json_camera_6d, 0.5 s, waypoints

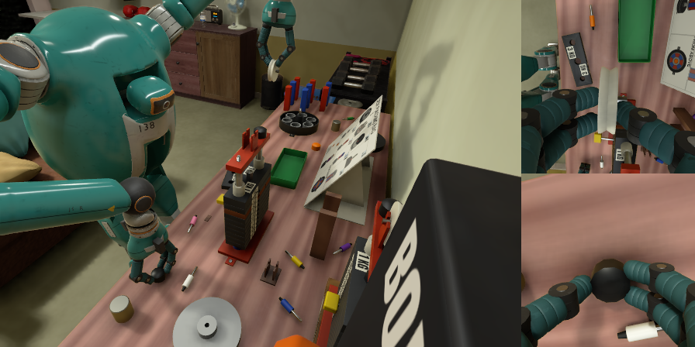R -247 235 663, -4 82 57, 53 -47 71, 23, tips 0 -20 145, 12 20 146, -12 20 146. L 40 -320 788, -7 79 60, 92 28 -26, 9, tips 0 13 145, 12 -13 146, -12 -13 146. Base. Camera 623, 4 -80 -60
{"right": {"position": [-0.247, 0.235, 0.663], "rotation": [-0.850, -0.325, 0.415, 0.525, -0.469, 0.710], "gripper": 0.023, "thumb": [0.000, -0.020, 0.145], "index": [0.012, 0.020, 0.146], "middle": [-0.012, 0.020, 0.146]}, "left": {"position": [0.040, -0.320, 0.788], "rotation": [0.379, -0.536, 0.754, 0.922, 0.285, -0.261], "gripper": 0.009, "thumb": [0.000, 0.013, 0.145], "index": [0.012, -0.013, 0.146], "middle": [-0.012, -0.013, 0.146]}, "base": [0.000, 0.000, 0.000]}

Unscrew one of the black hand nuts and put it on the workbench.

{"right": {"position": [-0.247, 0.244, 0.668], "rotation": [-0.850, -0.324, 0.416, 0.526, -0.469, 0.709], "gripper": 0.008, "thumb": [0.000, -0.005, 0.139], "index": [0.012, 0.008, 0.142], "middle": [-0.012, 0.008, 0.142]}, "left": {"position": [0.040, -0.320, 0.789], "rotation": [0.379, -0.536, 0.754, 0.922, 0.285, -0.261], "gripper": 0.000, "thumb": [0.000, -0.003, 0.138], "index": [0.012, -0.001, 0.142], "middle": [-0.012, 0.000, 0.140]}, "base": [0.000, 0.000, 0.000]}
